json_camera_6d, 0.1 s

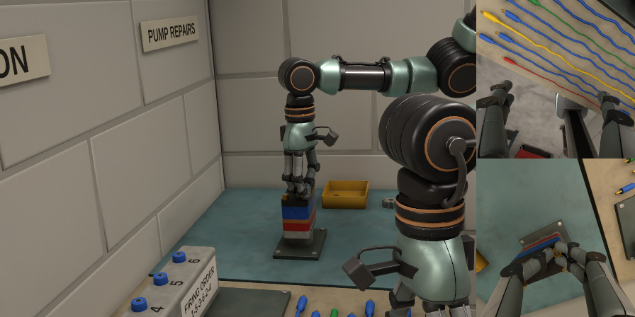R 134 65 1172, 8 96 26, -62 26 -74, 0, tips 0 -11 145, 12 7 146, -12 6 145. L 186 205 560, 8 96 26, -18 -24 95, 126, tips 0 75 145, 12 -74 147, -12 -74 147. Base. Camera 521, -8 -96 -26
{"right": {"position": [0.134, 0.065, 1.172], "rotation": [0.782, 0.106, -0.614, -0.618, 0.255, -0.744], "gripper": 0.000, "thumb": [0.000, -0.011, 0.145], "index": [0.012, 0.007, 0.146], "middle": [-0.012, 0.006, 0.145]}, "left": {"position": [0.186, 0.205, 0.560], "rotation": [-0.980, 0.125, -0.153, -0.179, -0.241, 0.954], "gripper": 0.126, "thumb": [0.000, 0.075, 0.145], "index": [0.012, -0.074, 0.147], "middle": [-0.012, -0.074, 0.147]}, "base": [0.000, 0.000, 0.000]}

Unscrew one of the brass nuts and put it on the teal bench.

{"right": {"position": [0.134, 0.065, 1.171], "rotation": [0.982, -0.037, -0.187, -0.170, 0.273, -0.947], "gripper": 0.000, "thumb": [0.000, 0.001, 0.140], "index": [0.012, -0.002, 0.142], "middle": [-0.012, 0.000, 0.143]}, "left": {"position": [0.186, 0.205, 0.560], "rotation": [-0.980, 0.125, -0.153, -0.179, -0.241, 0.954], "gripper": 0.126, "thumb": [0.000, 0.075, 0.145], "index": [0.012, -0.074, 0.147], "middle": [-0.012, -0.074, 0.147]}, "base": [0.000, 0.000, 0.000]}
